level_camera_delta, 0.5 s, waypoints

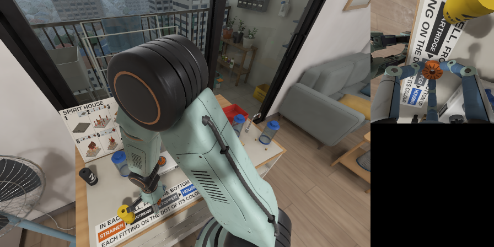R -128 690 224, -1 100 0, -31 0 95, 37, tips 0 -26 146, 22 13 145, -24 14 146. Base. Camera 749, 0 71 71, 100 0 0

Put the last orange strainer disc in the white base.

R559435664500500500485t500511496i486492494m515492494 B500500500
